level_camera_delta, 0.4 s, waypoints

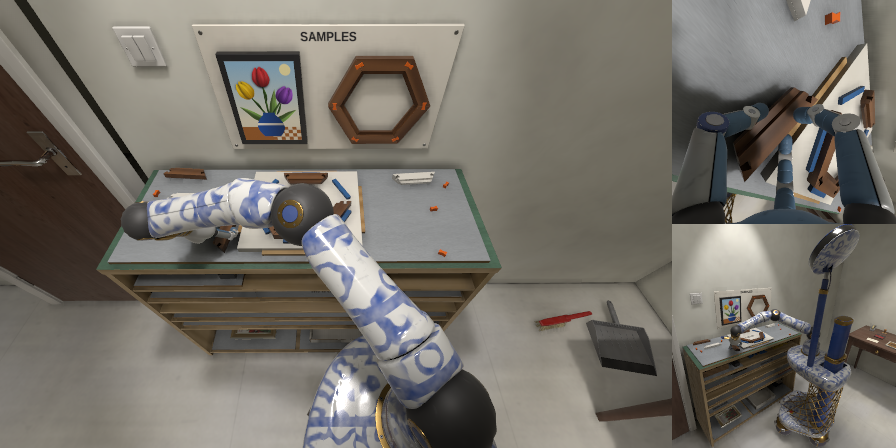R -307 623 490, 22 79 58, 86 -44 27, 36, tips 0 -29 147, 18 11 144, -23 16 146. Base. Head 0 52. Camera 662, 0 78 62, 100 0 0

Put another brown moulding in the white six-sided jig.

R502477501500500500485t500505499i500500500m504494498 E499500
